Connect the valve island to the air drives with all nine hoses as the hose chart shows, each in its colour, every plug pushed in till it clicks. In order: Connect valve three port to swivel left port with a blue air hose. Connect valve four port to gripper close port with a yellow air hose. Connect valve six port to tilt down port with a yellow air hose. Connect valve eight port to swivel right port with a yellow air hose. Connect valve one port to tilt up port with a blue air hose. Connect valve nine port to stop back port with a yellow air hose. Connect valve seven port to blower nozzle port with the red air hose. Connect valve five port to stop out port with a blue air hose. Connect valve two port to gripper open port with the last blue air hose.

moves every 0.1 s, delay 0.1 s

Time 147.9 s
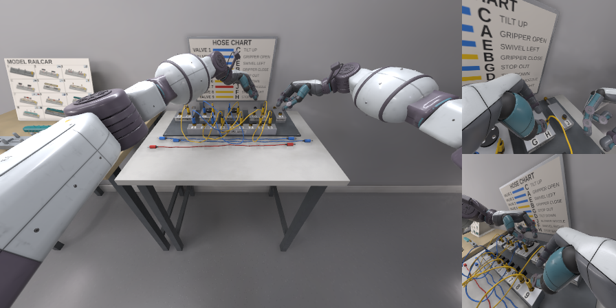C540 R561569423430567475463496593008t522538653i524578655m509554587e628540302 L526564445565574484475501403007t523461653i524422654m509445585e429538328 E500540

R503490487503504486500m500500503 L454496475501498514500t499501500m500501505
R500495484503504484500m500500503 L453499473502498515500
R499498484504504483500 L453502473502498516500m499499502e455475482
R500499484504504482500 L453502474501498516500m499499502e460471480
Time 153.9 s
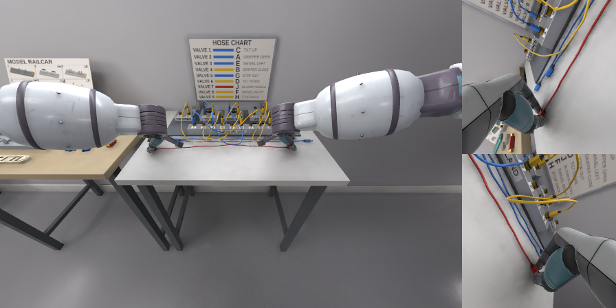C540 R567599385557582505499494600000t520544653i524571655m509555584e626508300 L412598380443582502504505400000t521450653i524422654m509446584e357516288 E500540

R501502491e509511496 L501501492m500499499e500496498
R502502481e514514492 L502501484
R505503472 L504501475
R506503466 L506501469
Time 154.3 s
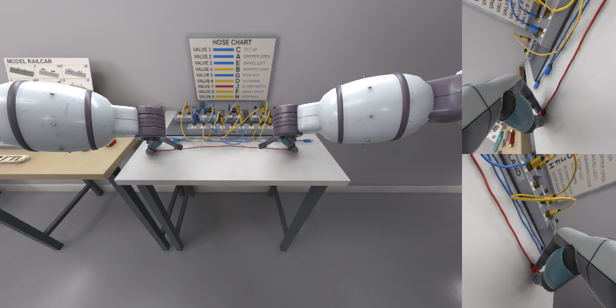C540 R567599379557582506499494600000t520544653i524571656m509555583e629511298 L413597375443582502504506400000t521449653i524422654m509445583e356515286 E500540

R509503462 L508501466499501500500
R511503461e518501482 L510501465e495500493
R512503460499501499500e517500482 L512501464499501501500e496497495
R513504460e518502481 L513501464500501501500e497497496
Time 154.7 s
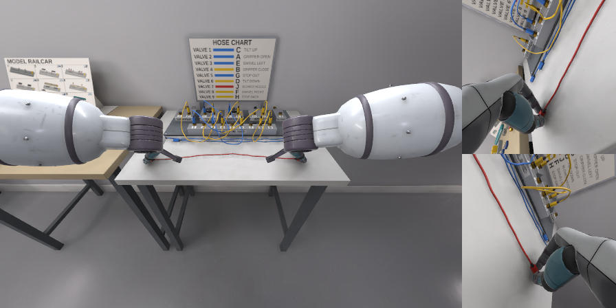C540 R571599363557582506499493600000t520544653i524571655m509555583e637512291 L417598361443582503503506400000t521450653i524422654m509445583e352516282 E500540

R513504459e518504480 L513501464499501500500e497500496
R511504462498501500500e517504481 L511501467499501500500e498501497
R510504468e514504484 L509501473e500500499
R508504476e509503488 L507501481
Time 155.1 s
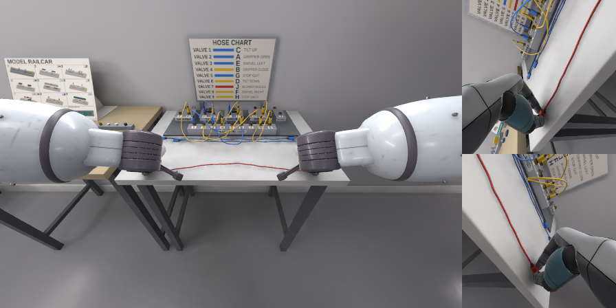C540 R575599347557582506499493600000t520544653i524571656m509555583e645513282 L422598346443582505500506400000t521450653i524422654m509445583e351516280 E500540

R505504485 L504501489
R503504492t501502499i501497499 L502501495t500498499i500502499
R502504496499501500500t500499500i500499500 Lt501500500i500501500
Ri500500499 Lt500501500i500499500
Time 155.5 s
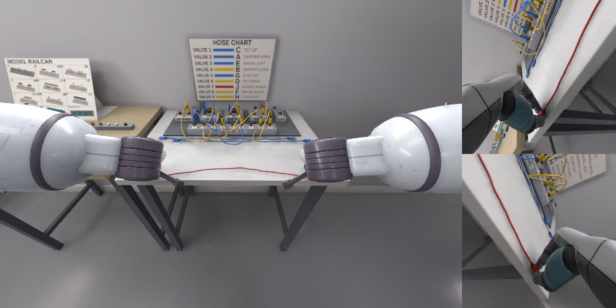C540 R576599342557582506500493600000t520544653i524572656m509555583e648514278 L424598342442582504500506400000t520450653i523422654m509445583e351516281 E500540

Rt500499500i500500499
Rt500499500i500500499 Lt500501500i500499500
Rt500498500i500501500 Lt500502500i500499500
Rt500495500i499504500m500500501 Lt501504500i500496500
Rt501494500i499507500m500500503 Lt500503500i499495500
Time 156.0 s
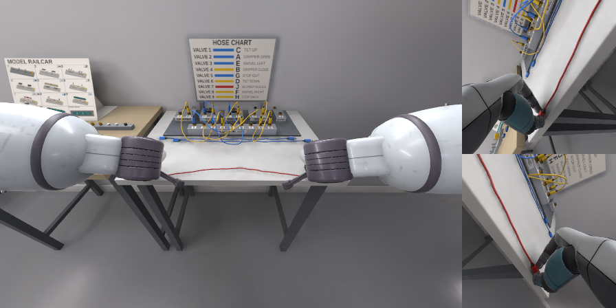C540 R576599341557582505500493600002t520542653i524574655m509555583e648514278 L424598342442582504501505400000t520452653i523420654m509445583e351516281 E500540

Ri499507500 Lt500502500
Rt501498500i499507500m500500503 Li500497500
Rm500500503 Lt500504500i500501500m500500503
Lt500508500m500502505
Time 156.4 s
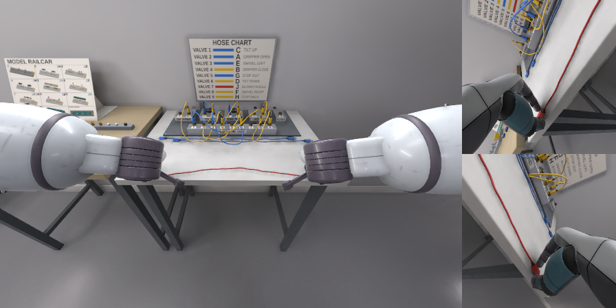C540 R576599341557582505500494600010t521537653i523579654m509555586e648514278 L424598342442582504501505400003t521454653i523416654m509445583e351516281 E500540

Rm500500503 Li500502500m500500503
Lm500500503
Rm499500503
R500502500501500499500i500502501m499500503 L501500499502500501500m500500502
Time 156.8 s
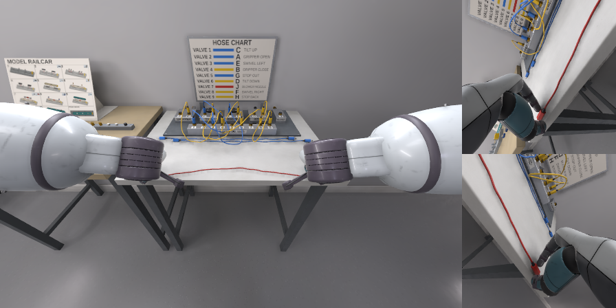C540 R577599341557582505500494600010t521537653i523580654m509555589e648514278 L424598342442582504501505400010t521462653i523417654m509446587e351516281 E500540

R499502499505501496500i500501501 L501501498505499504500
R498503497509502494500i500500501m500500502 L502502497509499506500i500501500m500500503
R497503497511502492500i500498500 L502502497511499508500i500502500
R496502496512502491500i500497500 L503502496512498509500m500500503e518502523
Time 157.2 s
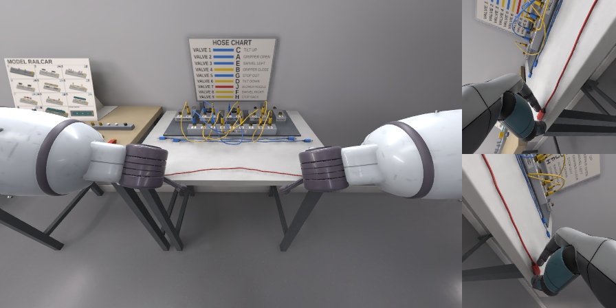C540 R576600340562577511501484599011t521537653i523582655m508554593e644516284 L424598341437577511501515401010t521462653i523418654m509446590e354517285 E500540

R496503496513502491500 L503503496513498509500i500503500e521504525
R497504496512502491500 L503504497512498509500e522506525
R496506496509501493500e474496526 L504506497509498507500m500500501e530490527
R498504497507501494500i500496500e466476526 L502504497507499505500i500499500e539468527
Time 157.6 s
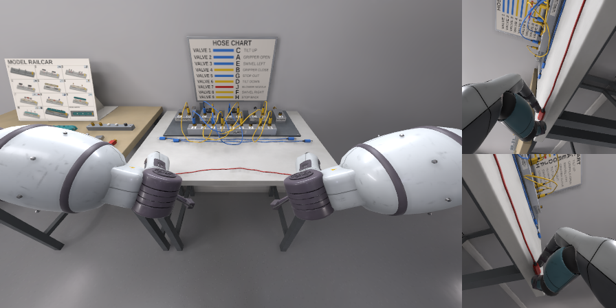C540 R575600339572566523501467594010t521537653i523580655m508554593e635517294 L425599340428566522501532405008t521462653i523420655m509446592e365517296 E500540

R500500498t500503501e473475518 L500500497504499503500t501501500i500501500e529470517
Re488488507 Lt501495499i501506499m500500499
R500500498t500501500i500497499 Lt501500500i500501500m500499500
Rt500501500i500500499 L500499500t500498501i500502501
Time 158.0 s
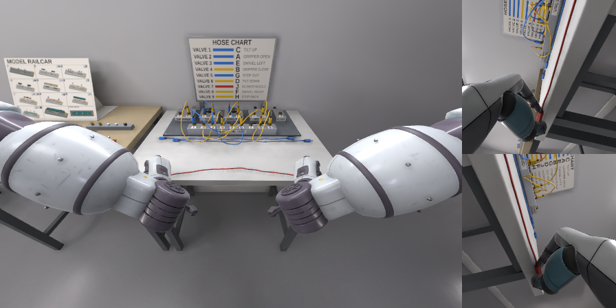C540 R575601339574562525500462593006t521539654i524576655m508554593e628511299 L425599339426562525500538407005t521460652i524423654m509446592e372509300 E500540

R500500500t500501500 L500500500t501495499i501505499m500500499
Rt500503500i500498500 Lt501487497i502514496m500501496
Rt500506500 Lt500500501i500501500m500500501
Ri500496501 Lt500498500i500502500m500500501
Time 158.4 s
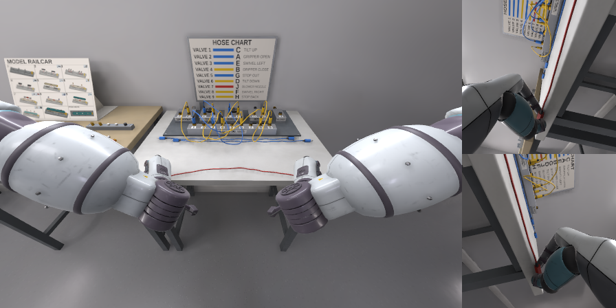C540 R575601338574562525500463593004t521540653i524575655m508554593e628511299 L425599339426562525500537407000t522457652i524427654m509446591e371509300 E500540

Rt500502499i500498499 Lt502489497i502510497m500500499
Rt502510496i502489496m500500497 Lt503480493i504520493m500500496
Rt502518493i503481492m500499496 Li503519493
Rt503522492i504479492 Lt503480493i503520492m500500496
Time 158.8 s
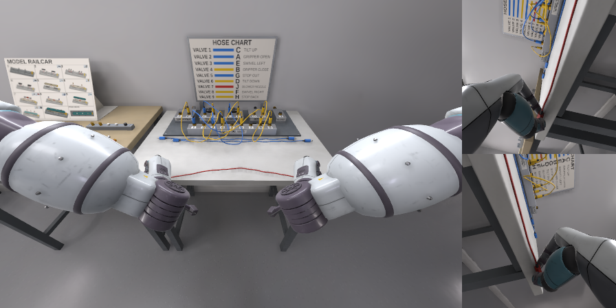C540 R575601338574562525500463593000t521543653i524572655m508555592e628511299 L425599339426562525500537407000t521456652i525428654m509446590e371509300 E500540

Rm500500496 Lm500500496
Rm500500496 Lm500500496
Rm500500496 Lm500500496
R500501500500500500500m500500496
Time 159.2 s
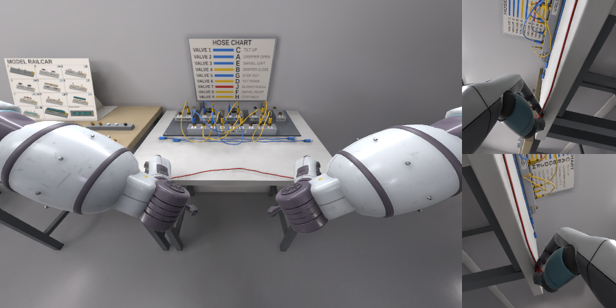C540 R575601338574562525500462593000t520545652i525572654m508554587e628510299 L425599339426562525500537407000t520455652i525428654m509446585e371509300 E500540

R499500500 L500499500t505480493m500500496
R498497501499500502500t505520493m500500496 L502495501499501499500
R497491503497499503500 L504490503497501497500e494489492
R496483505495499505500m500501497 L506482505494502494500m500499498e487485483
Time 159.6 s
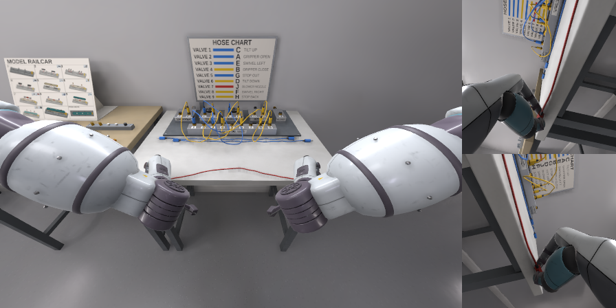C540 R574600338574563525500463593000t520545652i526571654m508554583e628510298 L425598339426563525500537407000t520455652i525428654m509446580e371509299 E500540

R495477508494498508500e524494475 L511476508493503492500e477493478
R496473516494497512500e536507466 L516474514493504489500e477499477
R499474526495497514500t506521493m500501499e539515463 L522475520493505486500
R502474535497496517500e532508464 L529474526494506484500e487497485
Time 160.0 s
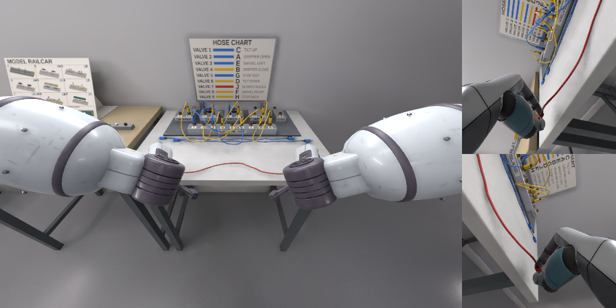C540 R572590344564574521502472596000t520545652i526571654m508555580e642510285 L432589344437575520500526403000t520455652i525428654m509445578e363504290 E500540

R503474539498496518500e527506467 L532475529495506482500t506480493i502519493e486509489
R502473541498496519500e524513471 L531476530495506482500
R502474542498496519500 L530476530495506482500
R504474542498495519500 L532475531496507482500
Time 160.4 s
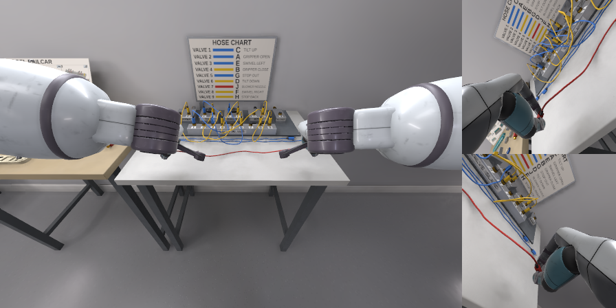C540 R572581358545587519504476597000t521545652i526571654m508556579e649512276 L444580354456588518498519402000t521455652i524428654m509445578e360506288 E500540

R504474541498495519500 L532476531496507481500
R504474541499496519500e506500490 L532477530495506481500e501500502
R503475542499496519500t507521493e502498495 L531477530495506481500e505500505
R503475543498496519500 L531477531495506482500e505503507
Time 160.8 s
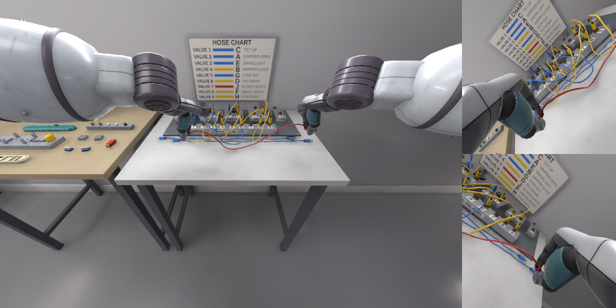C540 R572570376519597517504481598000t521545652i526571654m508556579e652513271 L459569367482597514493512401000t521456652i524428654m509445578e361505289 E500540

R504477542498496519500 L532480531495506482500e507506510
R503480543498496519500 L533482532495506481500e510506512
R503486543498496519500 L533487532495506481500
R502493545498496518500 L533493533495506482500t507480493
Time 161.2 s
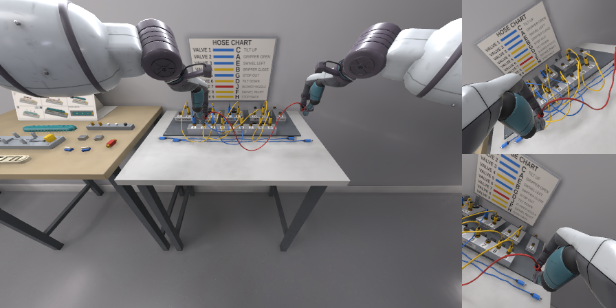C540 R572560394491599513503487599000t522545653i526571654m508556579e651513273 L474560380508599506486507401000t521456652i524428654m509445578e365506293 E500540

R502501546497496518500 L534500534494506482500
R501505546497496518500e485513524 L535504534494506482500
R501507546497497519500e482518528 L535506534494506482500
R501507546497497519500e478522531 L535505534494506482500
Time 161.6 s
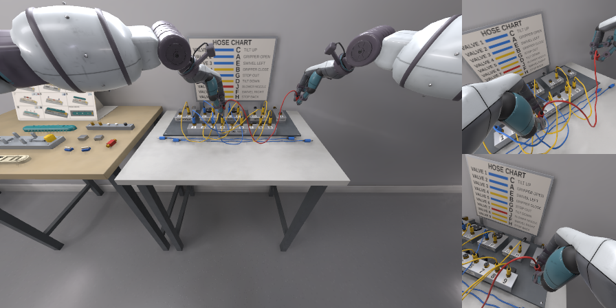C540 R572559415462592506499493600000t522545653i526571654m508556579e643519285 L492558395536593493477502403000t522456652i524428654m509445578e376516305 E500540

R501509546497496518500 L535506534494506482500
R501508547497496518500 L536507534494505482500
R500511544497497517500 L535510533494505483500e535537523
R499514539497498515500 L531512530495505485500e535535520
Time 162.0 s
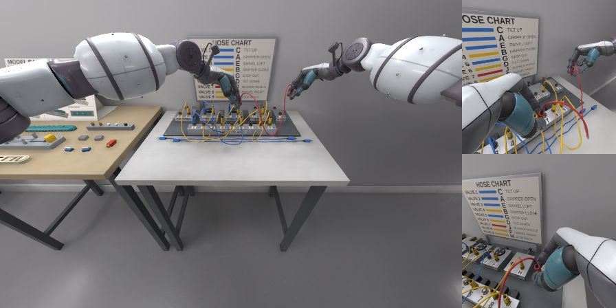C540 R571561435438579498494498600000t522545653i526571654m508556579e629531302 L508560409557580480468499405000t522456652i524429654m509445578e390530316 E500540

R499518530498498511500t507521492 L526516524497503488500
R499523518499499506500 L518522515498501492500
R499526510500500503500 L510526508499501496500
R500527505e492511505 L506528503500500498500
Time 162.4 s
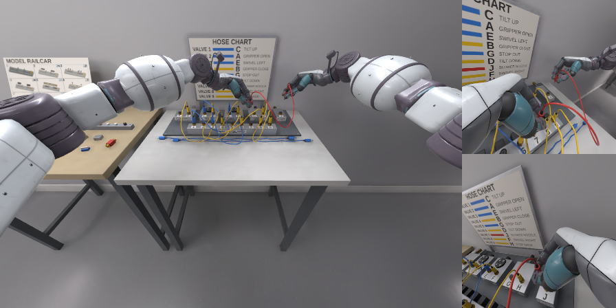C540 R571569445428569494491500600000t522545653i526571654m508556579e616540310 L518566418566570473463499407000t522456652i524429654m509445578e400542320 E500540

R500525504e494510503 L504527502
R500518503e496509502 L502520501
R499513501e498507502 L502513501
Re500502500
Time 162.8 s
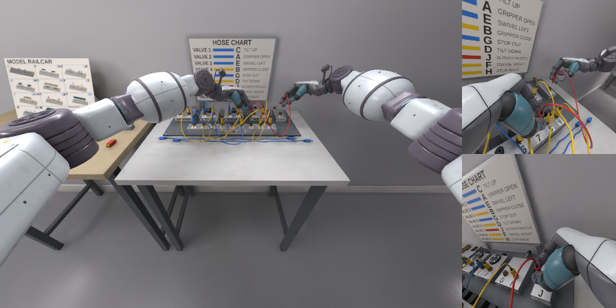C540 R570579447428569494491500600000t523545653i526571654m508556579e614544312 L519576419567569473463500407000t522456652i524429654m509445578e401548320 E500540

R500500500 Lt502479492i504521492
L500500499
hold
hold
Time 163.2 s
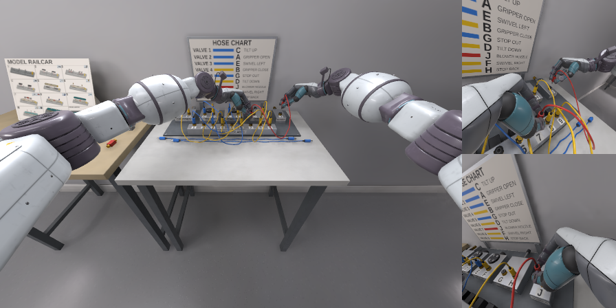C540 R570579447428569494491500600000t523545653i526571654m508556579e614544312 L520577419567569473463500407000t521455652i525429654m509445578e402548321 E500540

hold
hold
hold
hold
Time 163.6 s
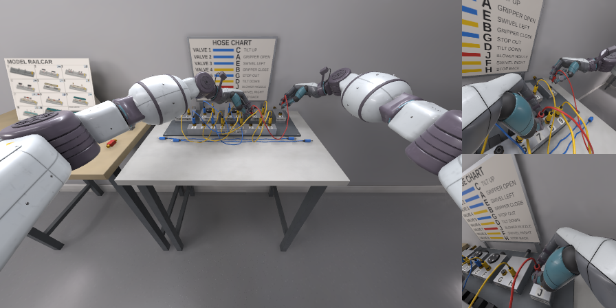C540 R570579447428569494492500600000t523545653i526571654m508556579e614544312 L520577419567569473463500407000t519455652i526429654m509445578e402548321 E500540

hold
hold
R499504500 L501503500497500500500
R498508499501500500500 L501507500495500499500
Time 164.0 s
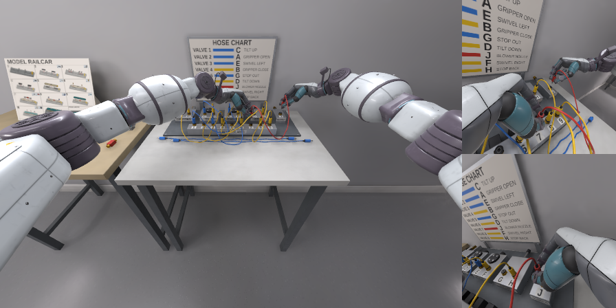C540 R570579447428569494492500600000t523545653i526571654m508556579e614544312 L520577419567569473463500407000t519455652i526429654m509445578e402548321 E500540

R498510500 L501509501496500499500
R500509500 L500508501
hold
R500501500 L500501500
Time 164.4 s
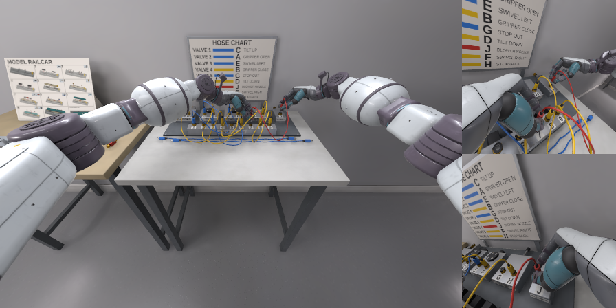C540 R570583447428569495491499600000t523545653i526571654m508556579e614546312 L520580419568567470463495407000t519455652i526429654m509445578e403550321 E500540

hold
hold
hold
hold
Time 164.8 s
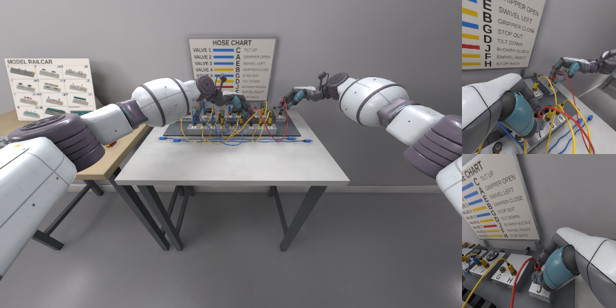C540 R570583447428569495491499600000t523545653i526571654m508556579e614547312 L520580419568567470463495407000t519455652i526429654m509445578e403550321 E500540

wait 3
R500501501 L499501500
R500503501 L499503500
R500504500t507521492 L499504500
R500504500 L500504500
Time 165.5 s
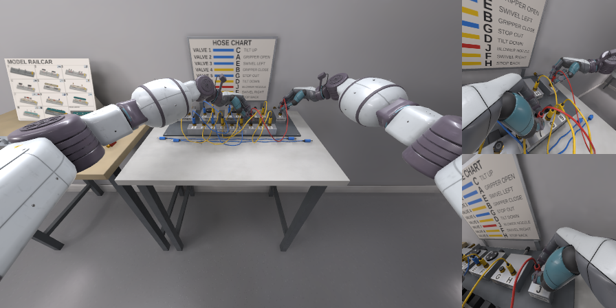C540 R570584447428569495491499600000t523545653i526571654m508556579e614547312 L520581419568567470463495407000t519455652i526429654m509445578e403550321 E500540

R500505500 L501505500
R500505500 L501505500
R500505500 L500505500
hold
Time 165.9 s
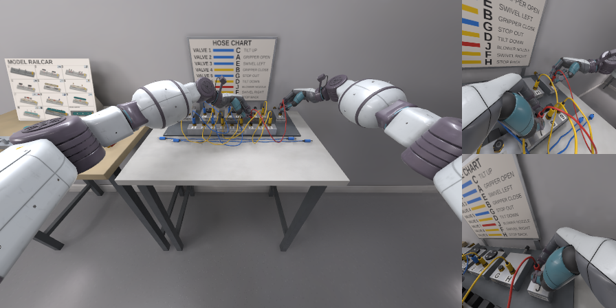C540 R570585448428569495492498600000t524545653i526572654m508556579e614548312 L520582419568567470463496407000t520455652i526429654m509445578e403551321 E500540

R500504501
hold
hold
hold
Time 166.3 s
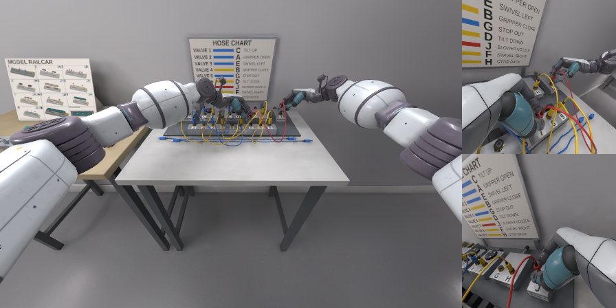C540 R570586448428569495492498600000t525545653i526572654m508556579e613548312 L520582419568567470463496407000t520455652i526429654m509445578e403551321 E500540

R499504498505500498500t504524491i503476490 L501505501499500502500t505476491i503525490
R498505497509500497500t505528488i504472487 L502505501499500503500t505472489i504528487
R500506497506500498500t505529488 L502507500t505471488i503529486e502496502
R500509500502500499500t505529488 L501510501
